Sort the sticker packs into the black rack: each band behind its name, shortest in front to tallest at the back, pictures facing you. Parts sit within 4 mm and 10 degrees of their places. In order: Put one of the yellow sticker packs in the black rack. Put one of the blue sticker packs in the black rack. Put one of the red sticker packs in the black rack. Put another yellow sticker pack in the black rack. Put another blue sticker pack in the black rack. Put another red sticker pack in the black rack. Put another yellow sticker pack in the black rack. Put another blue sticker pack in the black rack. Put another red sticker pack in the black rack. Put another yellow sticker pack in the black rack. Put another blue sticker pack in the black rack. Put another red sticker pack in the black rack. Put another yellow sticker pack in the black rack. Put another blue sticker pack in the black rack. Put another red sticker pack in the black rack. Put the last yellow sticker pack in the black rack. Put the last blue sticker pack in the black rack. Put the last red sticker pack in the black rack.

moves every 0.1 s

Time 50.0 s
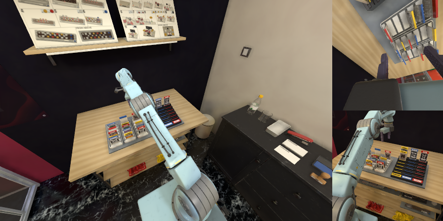C541 R432628422505600501509501400072e472582352

R483518492500543503500
R485519491501543503500
R486520490501542503500
R486525490502542503500
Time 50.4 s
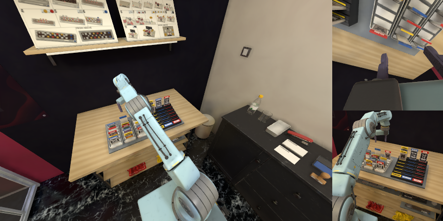C541 R425636418501600500447501415072e467582349

R485531491502541502500e488500489
R487536492502533501500
R490541495501523501500
R494539498501512501500
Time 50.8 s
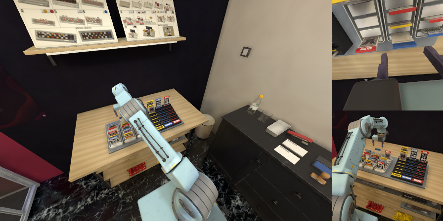C541 R420650415500600502414501448072e461586345

R498531499
R499521499
R497513499
R497506499
